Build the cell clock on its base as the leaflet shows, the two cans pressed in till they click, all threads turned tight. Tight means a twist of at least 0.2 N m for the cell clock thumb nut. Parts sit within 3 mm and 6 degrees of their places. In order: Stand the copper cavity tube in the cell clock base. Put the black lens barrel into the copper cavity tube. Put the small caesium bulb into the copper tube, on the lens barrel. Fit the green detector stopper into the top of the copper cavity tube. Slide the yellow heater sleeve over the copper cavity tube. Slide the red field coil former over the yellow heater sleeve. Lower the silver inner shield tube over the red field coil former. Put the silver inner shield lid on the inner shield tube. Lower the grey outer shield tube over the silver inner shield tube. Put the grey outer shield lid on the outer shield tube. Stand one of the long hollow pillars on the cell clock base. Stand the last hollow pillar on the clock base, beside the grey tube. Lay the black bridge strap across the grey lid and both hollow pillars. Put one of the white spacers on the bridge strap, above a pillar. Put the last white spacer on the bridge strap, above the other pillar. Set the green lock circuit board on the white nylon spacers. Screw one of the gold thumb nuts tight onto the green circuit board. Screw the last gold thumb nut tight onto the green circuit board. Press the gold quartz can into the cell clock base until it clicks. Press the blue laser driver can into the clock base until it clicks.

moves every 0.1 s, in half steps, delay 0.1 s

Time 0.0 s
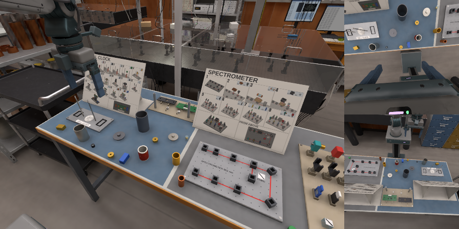C538 R431565361500600500590500456110e426496273

hold
B500500504
B500500515
B500500531
B500500547
R496500500 B500500559
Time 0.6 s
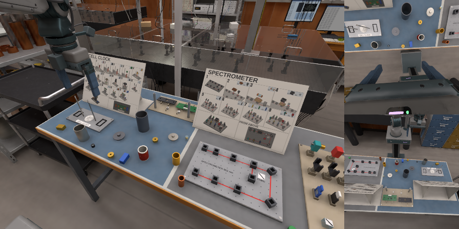C538 R422565362500600500593500463110e424496274

B500500569
B500500575
B500500579
B500500578
B500500575
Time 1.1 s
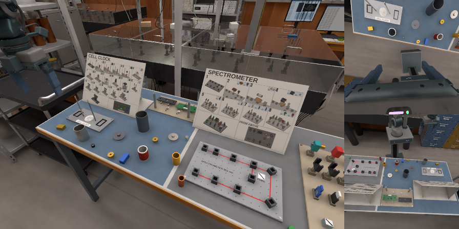C538 R393565360500600500599500485110e416496274

B500500568
B500500558
B500500545
B500500530
R502500501 B500500514
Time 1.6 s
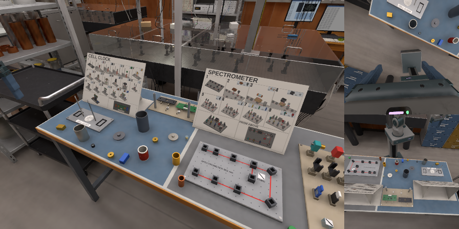C538 R367565352500600500600500506110e407496273

R504500502 B506500498
B518500483
B534499470
R503502508 B547498460
B557498453
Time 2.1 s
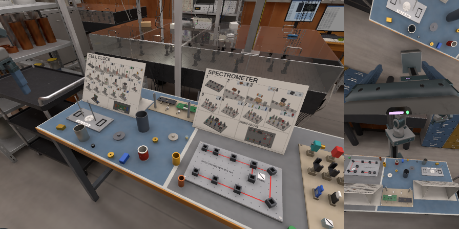C538 R374565366500600500600500500110e409495285

B562497450
B562497450
B557497453
B548498463
B535499473
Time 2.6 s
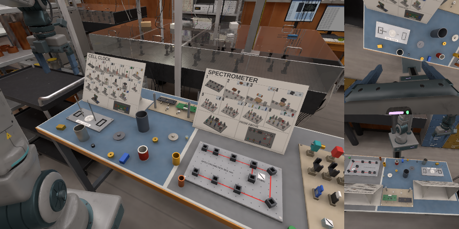C538 R395565399500600500599500485110e416496310

B520500486
R496498494
R496498494
hold
hold
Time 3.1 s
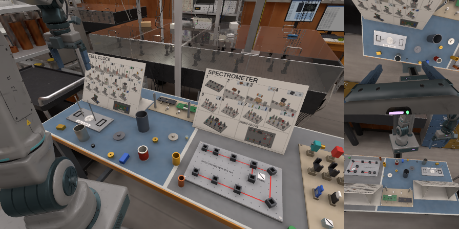C538 R400565406500600500598500481110e419495320

hold
hold
hold
hold
R514506489
R532514475500502500500
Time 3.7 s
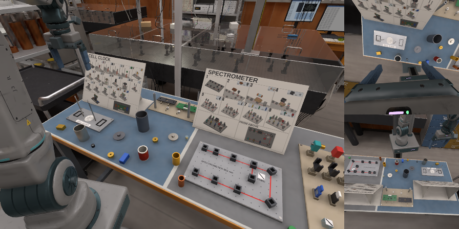C538 R401565406500600500598500481110e419495320

R556524458500506500500
R572532446500506500500
R582538439500506500500
R586538437500508500500
R586540435500510500500
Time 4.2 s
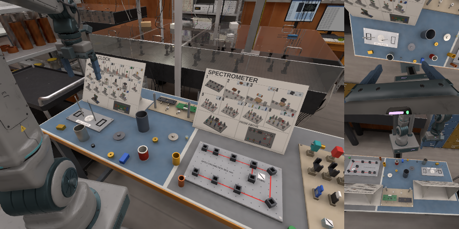C538 R417572394500600500597500477110e423493306

R586540435500508500500
R584540436500508500500
R584538436498508499500
R584538436498510499500
R586540435500510500500
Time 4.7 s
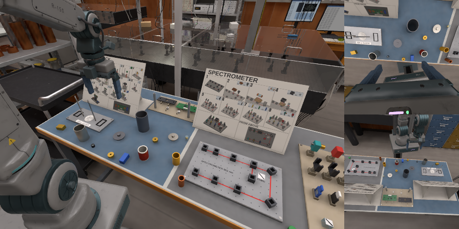C538 R439582378500600500595500469110e425493295

R586540435500510500500
R586538437501510498460
R586538437499510497460
R586540437498510499460
R586540435498508499460
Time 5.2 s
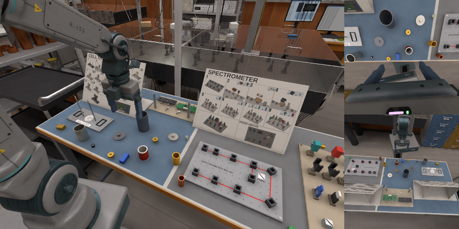C538 R459591363500600501592500462081e425493291

R586540437500508500469
R586540437501508498500
R586540437501510498500
R587540438498510499500
R586540437498508499500
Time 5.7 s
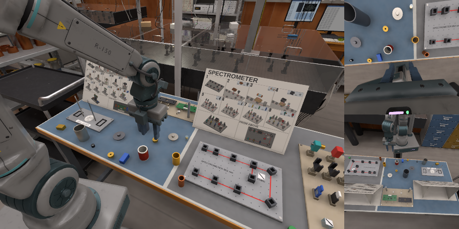C538 R483603345500600501589501454039e430493299

R585540439498506499500
R579540442501506498500
R561536456501506498500
R541528471
R520514485
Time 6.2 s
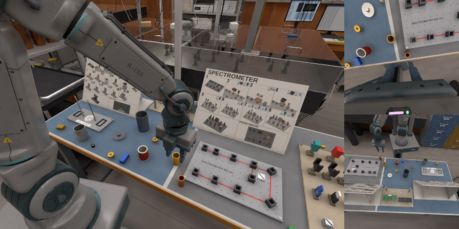C538 R502613331499600500586501449039e440495313

hold
R503500499
R500500500
R500502500
R500510500e499510502
